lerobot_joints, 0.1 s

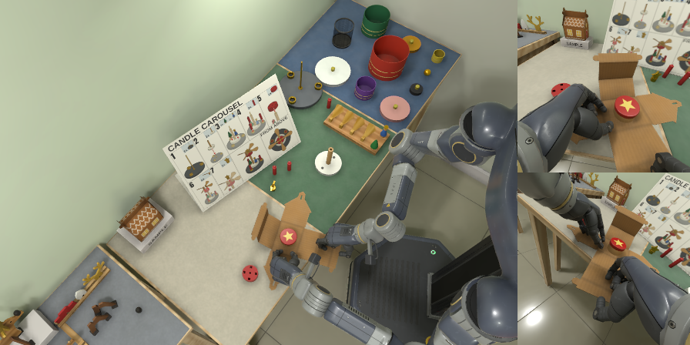R joints 38 29 -111 107 -14 -80 93, 376 24 0, 12 25 -96, 99 -14 8, 23, tips 16 20 107, 17 73 107, 6 43 74, -10 41 66, -21 39 60. L joints 54 25 -75 87 50 -46 22, 518 55 15, -3 -65 -76, -100 5 -1, 11, tips 16 -29 125, 15 -66 125, 6 -44 74, -10 -40 66, -21 -39 59. Torso joints 496. Base. Camera 469 409 1363, 13 -41 -90, -98 -18 -5
{"right_j1.pos": 38.3, "right_j2.pos": 28.9, "right_j3.pos": -111.2, "right_j4.pos": 107.4, "right_j5.pos": -14.5, "right_j6.pos": -79.8, "right_j7.pos": 93.1, "right_grip.pos": 24, "right_thumb_x.pos": 16.0, "right_thumb_y.pos": 20.4, "right_thumb_z.pos": 106.8, "right_index_x.pos": 16.6, "right_index_y.pos": 72.7, "right_index_z.pos": 107.4, "right_middle_x.pos": 6.1, "right_middle_y.pos": 43.4, "right_middle_z.pos": 74.5, "right_ring_x.pos": -9.6, "right_ring_y.pos": 40.5, "right_ring_z.pos": 65.7, "right_little_x.pos": -21.4, "right_little_y.pos": 39.2, "right_little_z.pos": 59.7, "left_j1.pos": 54.3, "left_j2.pos": 24.6, "left_j3.pos": -74.7, "left_j4.pos": 87.0, "left_j5.pos": 49.5, "left_j6.pos": -45.8, "left_j7.pos": 21.6, "left_grip.pos": 11, "left_thumb_x.pos": 16.2, "left_thumb_y.pos": -29.4, "left_thumb_z.pos": 124.6, "left_index_x.pos": 14.9, "left_index_y.pos": -66.1, "left_index_z.pos": 125.5, "left_middle_x.pos": 6.5, "left_middle_y.pos": -43.9, "left_middle_z.pos": 74.4, "left_ring_x.pos": -9.8, "left_ring_y.pos": -39.9, "left_ring_z.pos": 65.9, "left_little_x.pos": -21.3, "left_little_y.pos": -39.0, "left_little_z.pos": 59.4, "t1.pos": 496.3, "forward.pos": 0.0, "left.pos": 0.0, "turn_left.pos": 0.0}

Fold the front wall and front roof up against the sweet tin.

{"right_j1.pos": 37.3, "right_j2.pos": 29.1, "right_j3.pos": -108.7, "right_j4.pos": 108.6, "right_j5.pos": -13.4, "right_j6.pos": -81.1, "right_j7.pos": 91.4, "right_grip.pos": 22, "right_thumb_x.pos": 16.3, "right_thumb_y.pos": 21.5, "right_thumb_z.pos": 106.1, "right_index_x.pos": 16.7, "right_index_y.pos": 72.9, "right_index_z.pos": 107.4, "right_middle_x.pos": 6.1, "right_middle_y.pos": 44.0, "right_middle_z.pos": 74.6, "right_ring_x.pos": -9.6, "right_ring_y.pos": 40.5, "right_ring_z.pos": 65.3, "right_little_x.pos": -21.2, "right_little_y.pos": 39.2, "right_little_z.pos": 59.8, "left_j1.pos": 54.0, "left_j2.pos": 24.6, "left_j3.pos": -74.9, "left_j4.pos": 86.3, "left_j5.pos": 49.4, "left_j6.pos": -45.7, "left_j7.pos": 21.4, "left_grip.pos": 21, "left_thumb_x.pos": 10.9, "left_thumb_y.pos": -22.8, "left_thumb_z.pos": 125.4, "left_index_x.pos": 13.4, "left_index_y.pos": -72.2, "left_index_z.pos": 126.3, "left_middle_x.pos": 6.4, "left_middle_y.pos": -43.9, "left_middle_z.pos": 74.0, "left_ring_x.pos": -9.8, "left_ring_y.pos": -40.0, "left_ring_z.pos": 65.6, "left_little_x.pos": -21.4, "left_little_y.pos": -39.1, "left_little_z.pos": 59.4, "t1.pos": 495.9, "forward.pos": 0.1, "left.pos": 0.0, "turn_left.pos": 0.0}
